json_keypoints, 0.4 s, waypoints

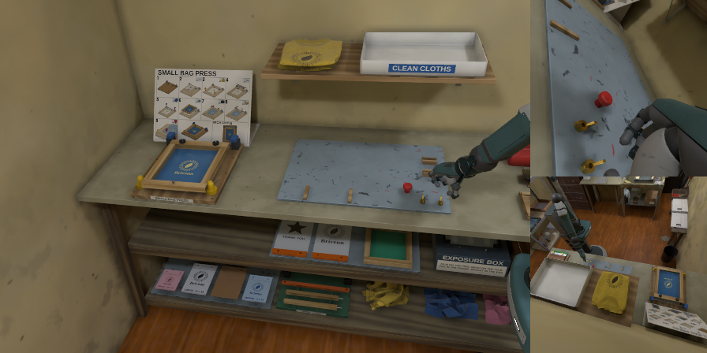R 290 -375 58, -7 -14 -99, 65 -76 7, 21, tips 16 22 106, 17 72 108, 6 44 74. Base. Camera 492 925 1004, 23 -79 -57, -97 -23 -7
{"arm": {"points": [298.3, -357.7, 176.5, 277.0, -359.4, 56.7, 303.6, -390.4, 59.4], "thumb": [16.4, 21.9, 106.2], "index": [16.9, 72.0, 107.8], "middle": [6.4, 43.8, 74.0]}, "base": [0.0, 0.0, 0.000]}

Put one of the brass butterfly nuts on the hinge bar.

{"arm": {"points": [301.4, -362.0, 126.8, 277.5, -359.8, 7.4, 304.2, -390.7, 8.5], "thumb": [16.4, 21.8, 106.5], "index": [17.0, 72.3, 107.2], "middle": [6.4, 43.7, 73.7]}, "base": [-0.1, 0.0, -0.001]}
